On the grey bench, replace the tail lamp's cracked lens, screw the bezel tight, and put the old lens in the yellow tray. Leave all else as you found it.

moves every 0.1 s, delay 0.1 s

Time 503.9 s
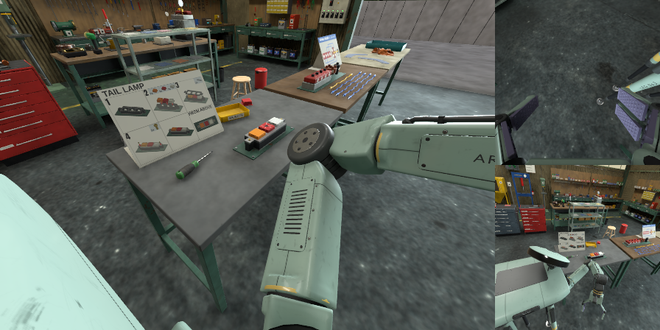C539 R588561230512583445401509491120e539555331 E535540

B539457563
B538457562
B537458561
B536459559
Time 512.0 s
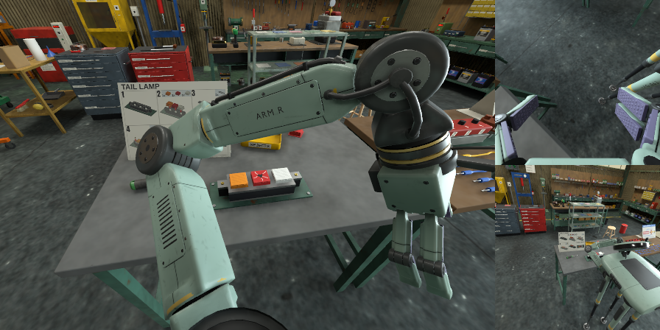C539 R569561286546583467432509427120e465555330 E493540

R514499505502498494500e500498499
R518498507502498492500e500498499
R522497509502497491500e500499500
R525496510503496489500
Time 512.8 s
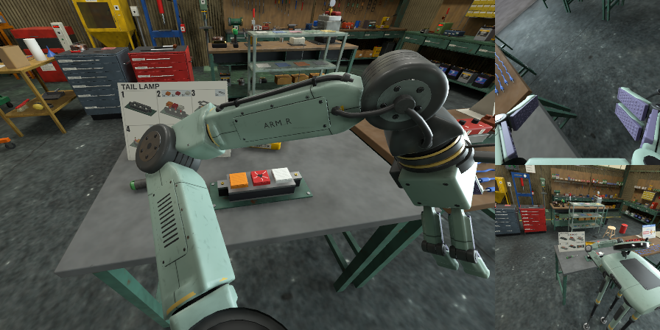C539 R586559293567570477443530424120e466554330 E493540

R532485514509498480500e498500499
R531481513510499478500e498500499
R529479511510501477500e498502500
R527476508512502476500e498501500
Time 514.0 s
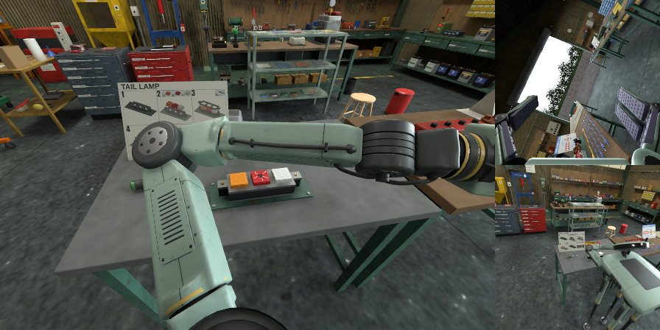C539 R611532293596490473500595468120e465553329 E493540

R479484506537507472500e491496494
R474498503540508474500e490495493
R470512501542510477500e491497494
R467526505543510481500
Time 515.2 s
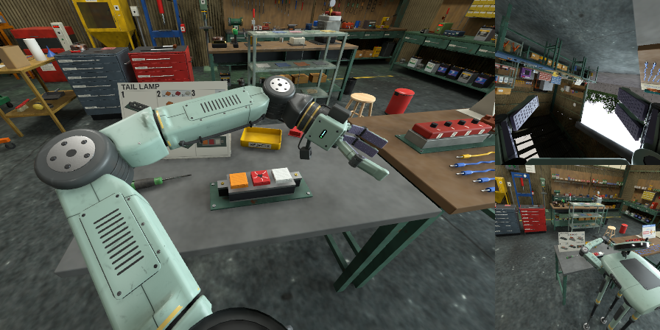C539 R565557329580535451547515587120e441546310 E493540

R412536562528494523500e482489470
R407530554523494524500e485489471
R402524547519493525500e486489471
R399518538516492526500e488490472
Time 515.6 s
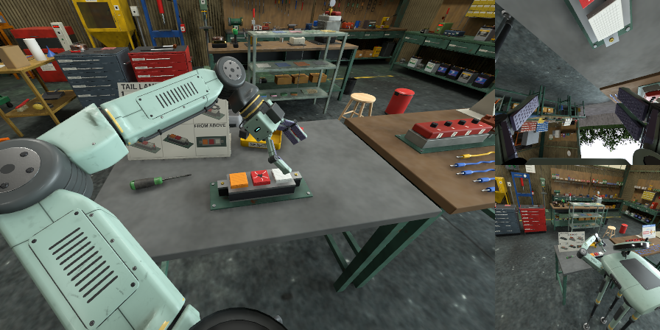C539 R529573354566572479539491592120e433543297 E493540

R400512528512492526500e490490474
R401507520509492525500e491491474
R408502512506492523500e494491479
R412500505504492522500e495492479
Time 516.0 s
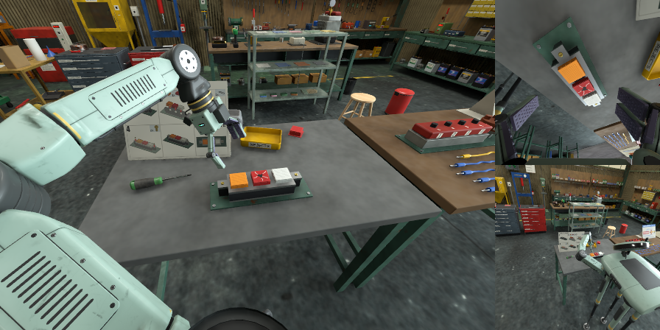C539 R488579367538592499533487594120e428540286 E493540

R420497499502492519500e496493481
R431495495501493517500e496495483
R440494492500494515500e497495486
R450493491499494513500e498495488
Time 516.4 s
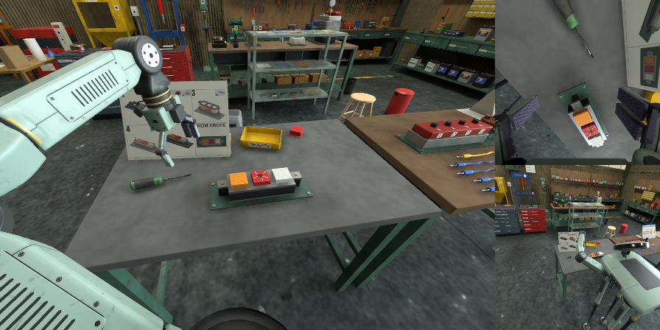C539 R454578367511599505525492596120e425538278 E493540

R459494491499495510500e499496490
R469495493499496508500e499498492
R479496494500497505500
R490497497500499503500
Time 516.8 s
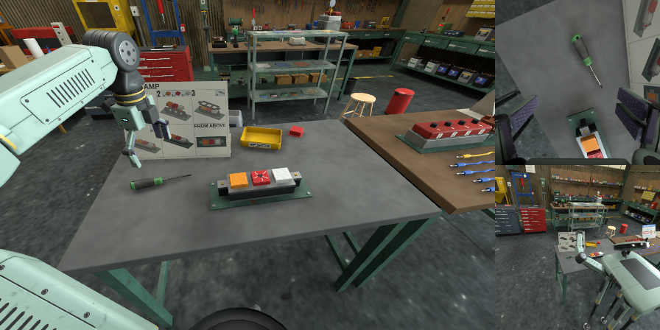C539 R435576363496600504519497598120e424537274 E493540

hold
hold
R499501501500499500460
R495503503500496499460
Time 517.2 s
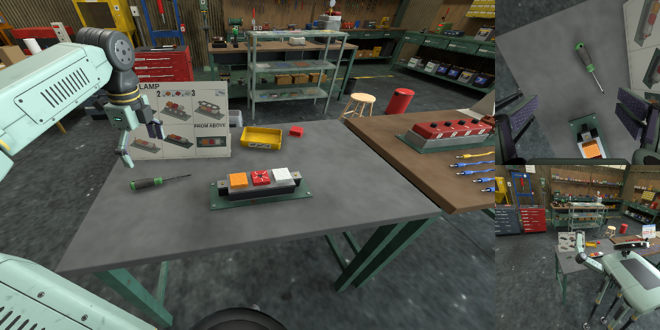C539 R433575362493600504518498598120e424536273 E493540

R490506506500492499460
R483513510499486498460
R477520514499481497460
R471530516500477497460
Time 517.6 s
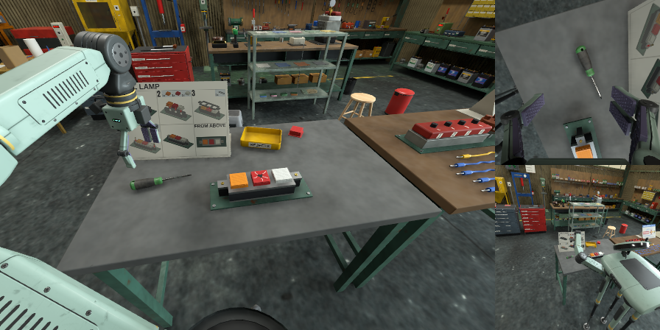C539 R429578364495600502507498600102e424537275 E493540

R471535517500477497465
R475537514500480497500
R482536511500485498500
R489531506500491500500
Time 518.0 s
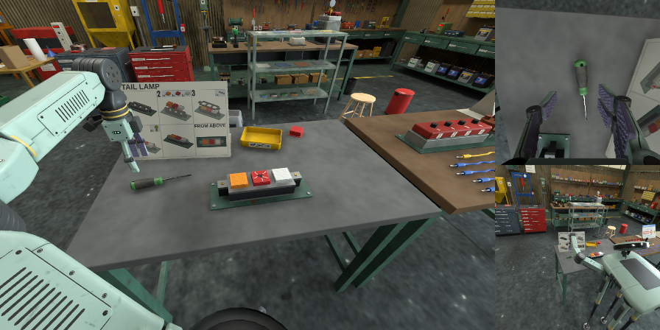C539 R417591371500600500475500597065e424545282 E493540

R495525503500496500500
R499517501
R500511500
hold
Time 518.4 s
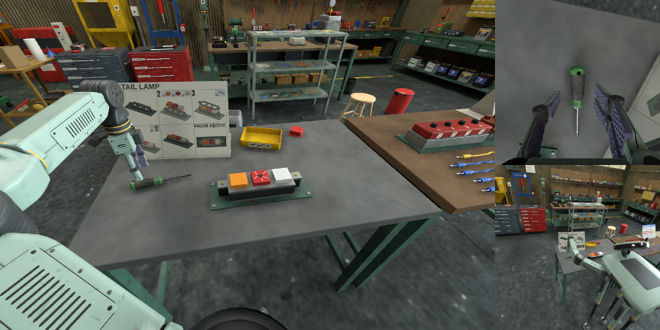C539 R414603373500600500467501595058e422550283 E493540

R500501500
hold
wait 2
R500504500500500500496
R499509500
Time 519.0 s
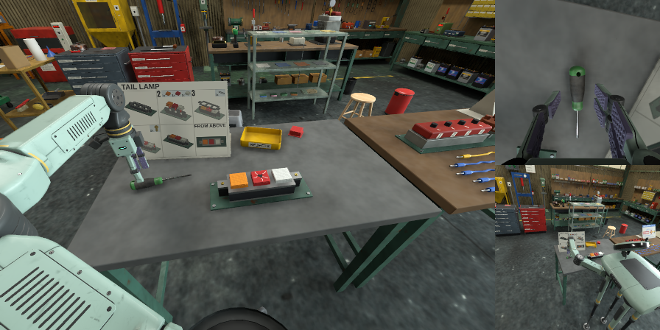C539 R414604373500600500467500595058e422550283 E493540

R498516499500499500500
R498519499
R499520500
R500520500
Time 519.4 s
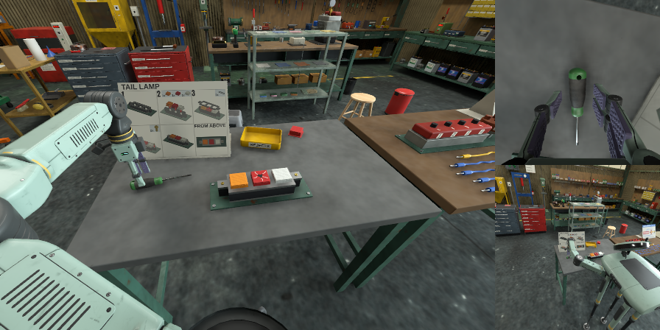C539 R414609372500600500467500594054e421553282 E493540

R500515500
R500510500
hold
R500502500
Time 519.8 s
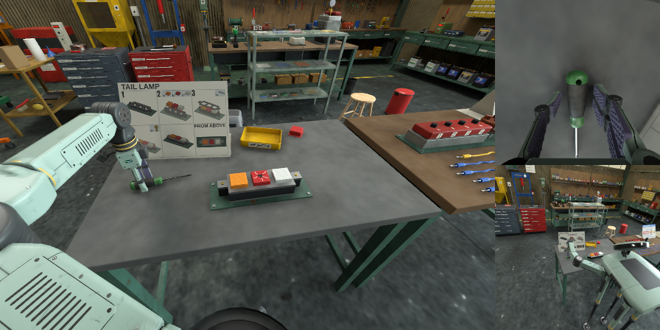C539 R414616373500600500467500594054e420556282 E493540

hold
hold
R500500500500500500474
hold
hold
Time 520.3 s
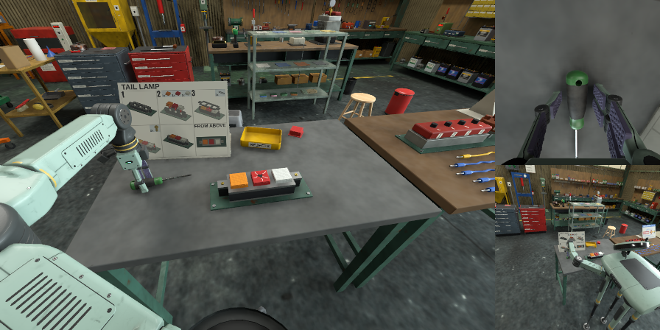C539 R414616373500600500467500594052e420556282 E493540

hold
hold
hold
hold
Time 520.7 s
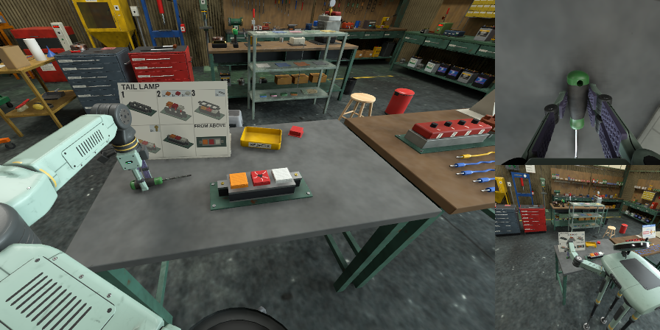C539 R414616373500600500467500594033e420556282 E493540

R500500500500500500494
hold
hold
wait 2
R500495500
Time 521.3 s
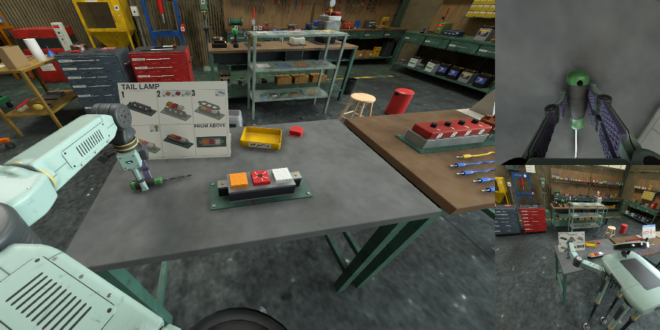C539 R414616373500600500467500594033e420556282 E493540

R501489500
R503479499502503501500
R507473499505506503500
R514469497510511506500
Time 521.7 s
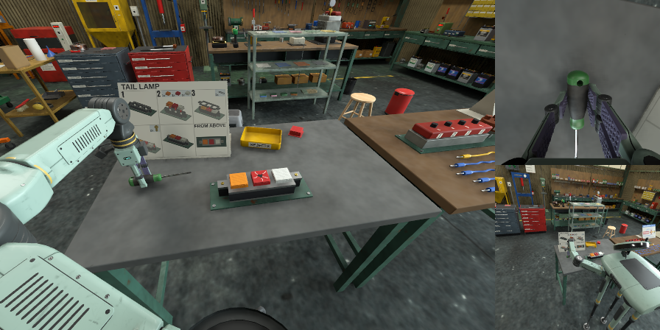C539 R415610372499600502469498595033e420554282 E493540

R521470496514517508500
R526469495517521510500e494488459
R528469494519523511500e494493457
R529469494519524512500e495496458
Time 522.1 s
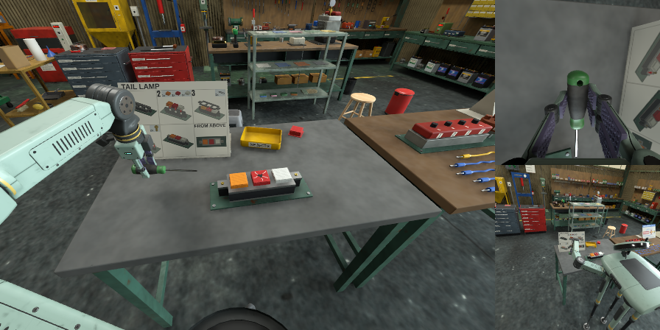C539 R424597371489596525496475597033e419546269 E493540

R529469494519524512500
R530469494519525512500
R529471495519525511500
R528473495520524511500
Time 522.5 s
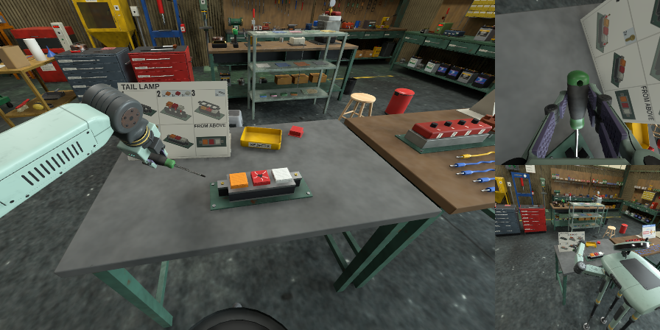C539 R436584368486583554534452581033e417546251 E493540

R528474495520524512500
R529476495520524512500
R528478495519524512500
R528480495519525512500
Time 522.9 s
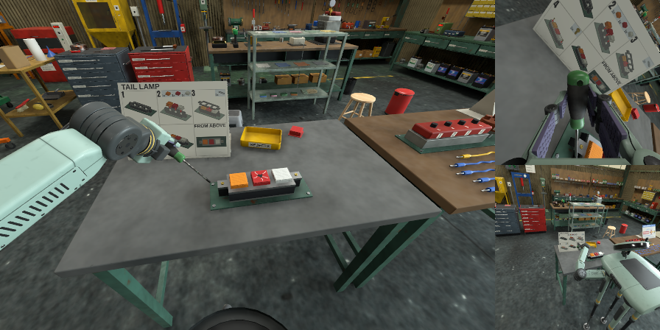C539 R448574366497562579567443548033e415554238 E493540

R527481496519525511500
R528482496520525511500
R528483496520524511500
R528484496520524512500
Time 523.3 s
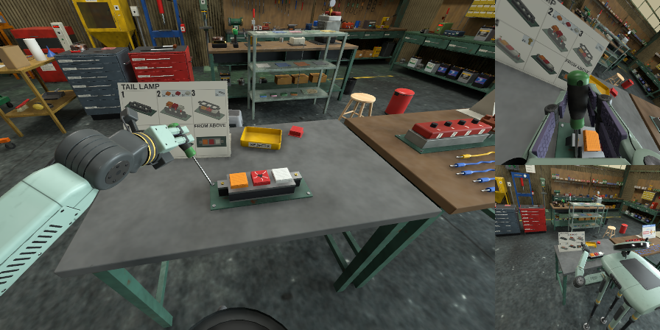C539 R460566364518539590586449505033e413570231 E493540

R528486496520525512500
R528488496520525512500
R528490496520524512500
R528493497519524512500
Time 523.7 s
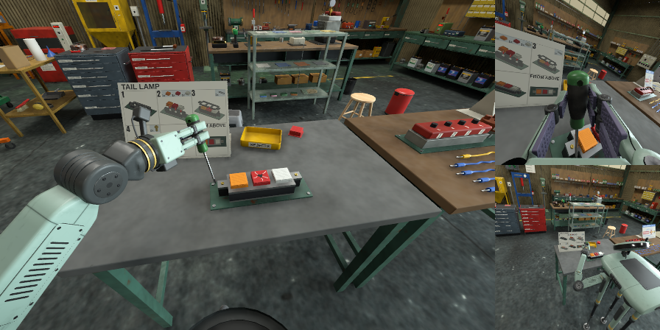C539 R471560362545518588587469462033e413589233 E493540

R527496497519523512500
R522501497516519510500
R516506498512514508500
R510512499507509505500
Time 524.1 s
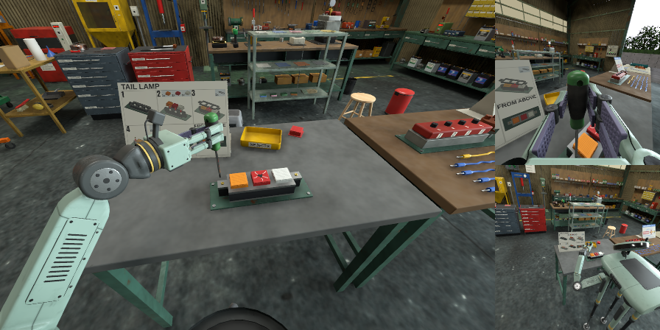C539 R481559360567507574574495433033e417609246 E493540

R505515500
R501514500
R500510500
hold
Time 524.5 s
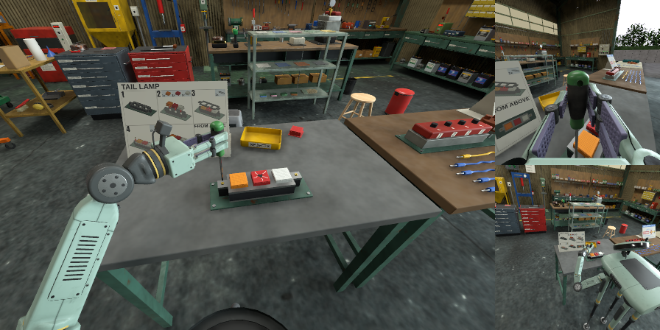C539 R483565360571506570571500429033e420617249 E493540

hold
hold
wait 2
R499501500
R499502501
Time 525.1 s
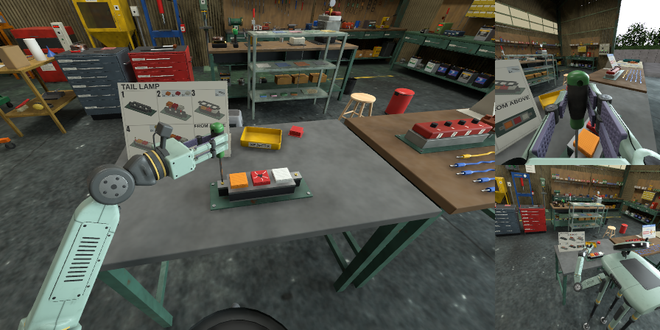C539 R483565360571506571571500429033e420617249 E493540

R498504502499500499500
R499505502
R499506501499500500500
R500505500498500502500
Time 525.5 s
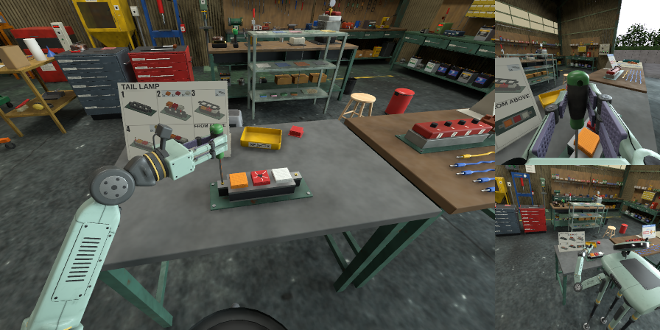C539 R483567361571506570571499429033e421618249 E493540

R500503500493500507500
R500503500487500513500
R501503500481501518500
R501503500479501520500
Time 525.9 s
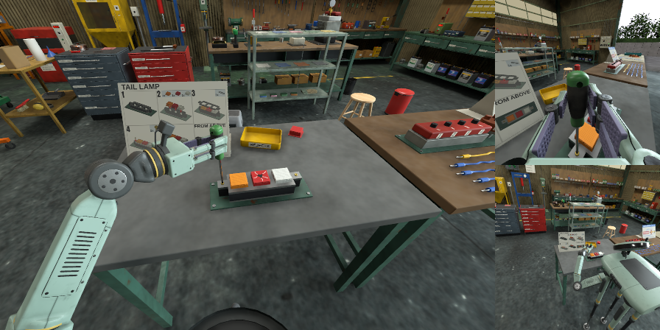C539 R483567361570517570571499429033e417610249 E493540

R502503501478500521500
R502503501478500521500
R502502500478500521500
R502502500478500520500
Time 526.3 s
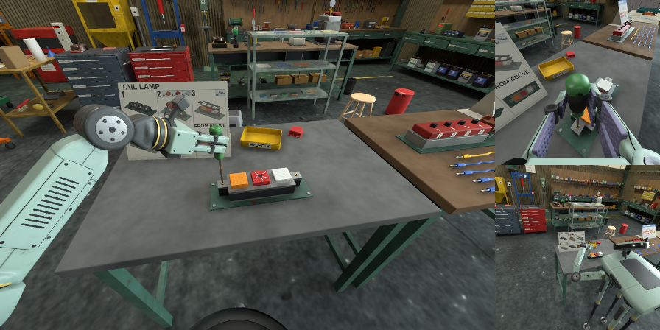C539 R483567362557560556570500429033e412571258 E493540

R502502500478500520500
R502502500478500521500
R502501500478500521500e525448537
R502501500479500520500e527462544
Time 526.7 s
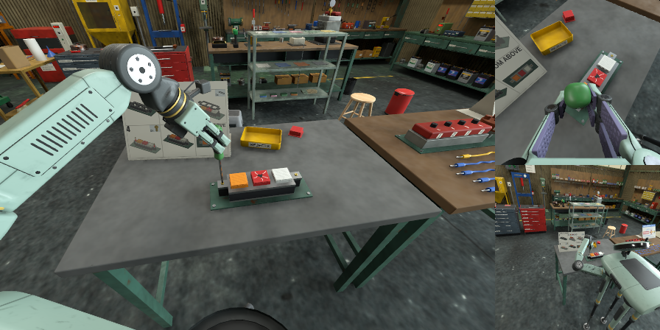C539 R483567362538584538571500429032e417551267 E493540

R502501501478500520500
R502501500479500520500e533468542
R502500500483500517500e528480536
R501500499487500512500e520494531
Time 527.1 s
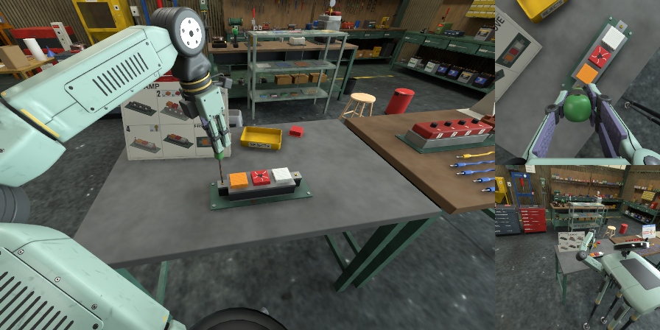C539 R484567362508599509570500429031e431534288 E493540

R500500499493500507500
R500500499497500503500
hold
hold
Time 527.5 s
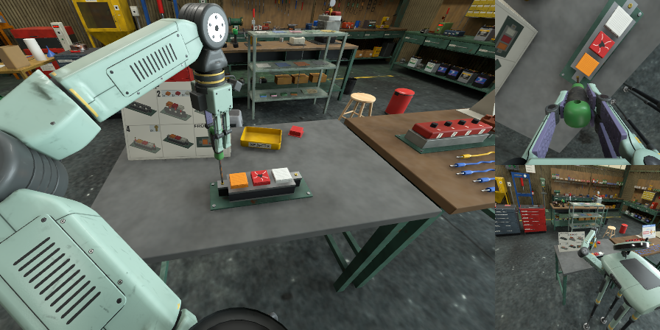C539 R484567362500600501570500429031e434534292 E493540

R500500500
hold
R500502500499487500500
R501504501499465501500e503495499
R501505501499448501500e503497501
R500505502499442500500e500502502
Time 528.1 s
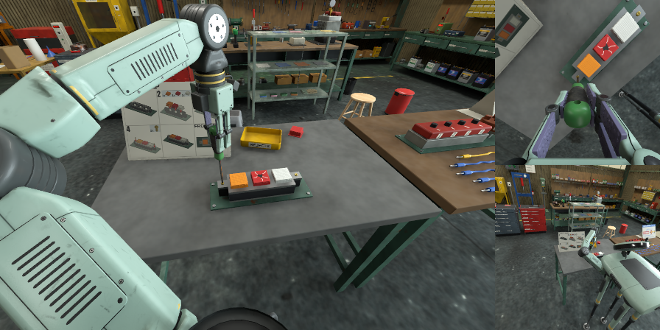C539 R484567362500600500584500446031e435533292 E493540

R499505501500441499500e499501499
R498505501500442499500e497503499
R499505500500441500500e497505500
R499504500500441500500e498503499
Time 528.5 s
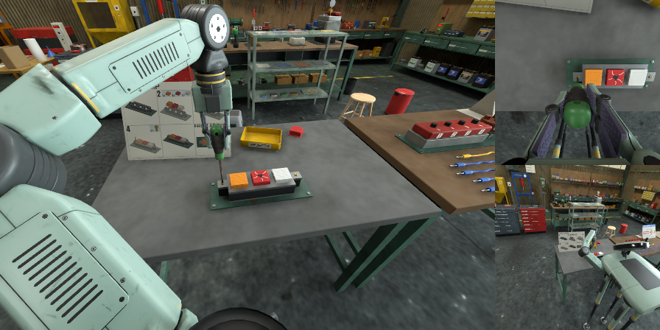C539 R484567363500600499597500526031e435532292 E493540

R499504500500442500500e498503499
R499504500500440500500e498500497
R499504500500441500500e498501499
R500504500500441500500e498500498
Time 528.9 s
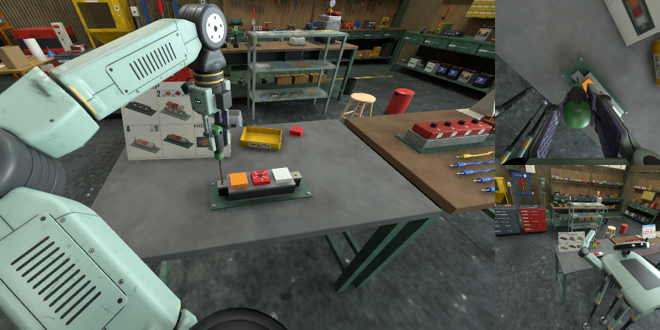C539 R484567362501600500545500589031e435533291 E493540

R500504500500453500500e497505501
R500504500500477500500e498505502
R499504501500493500500e499504501
Re499502501
